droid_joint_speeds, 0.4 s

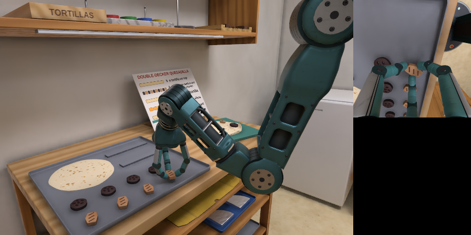R joints -22 9 126 -34 -107 -143, 414 71 32, 0 0 -100, -83 56 0, 26, tips 0 -21 152, 18 11 152, -19 11 152. Torso joints 657. Base. Camera 13 546 384, 59 -76 -28, -79 -61 -3

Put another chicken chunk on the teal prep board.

[0.24, 0.17, 0.25, 0.23, -0.18, -0.53, 0.92, 0.000, 0.000, 0.000, 0.000, 0.000, 0.000, 0.000, 0.000, 0.000, 0.000, 0.000, 0.000, 0.000]
